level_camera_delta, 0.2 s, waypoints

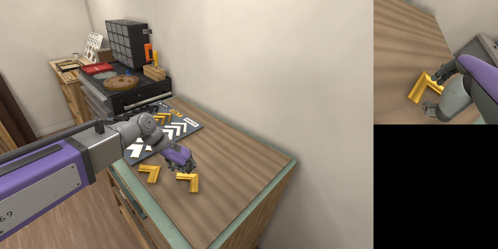R -19 512 461, 1 100 1, 100 -1 -6, 43, tips 15 18 122, 23 76 123, 6 76 123, -8 32 78, -19 33 70. Base. Camera 590, 0 57 82, 100 -1 0

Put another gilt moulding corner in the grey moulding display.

R549523467499501499499t500500500m501500500r500500500l501499501 B500500500
